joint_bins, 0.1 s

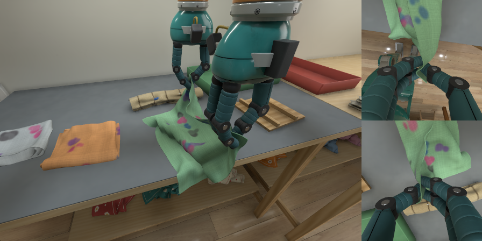R joints 84 42 -73 77 86 -84 -29, 537 -139 118, 1 0 -100, 16 99 0, 0, tips 0 -3 145, 12 4 147, -12 4 147. L joints 101 9 -87 84 -85 76 10, 334 -145 115, -5 0 -100, 11 -99 0, 0, tips 0 5 146, 12 -3 147, -12 -6 148. Torso joints 485. Base. Head -15 38. Camera 191 -23 273, 76 -20 -62, -26 -97 0

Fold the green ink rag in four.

126 130 128 128 127 129 126 0 128 128 128 128 128 128 128 128 128 127 124 127 123 127 127 127 0 128 128 128 128 128 128 128 128 128 128 128 128 128 128 128
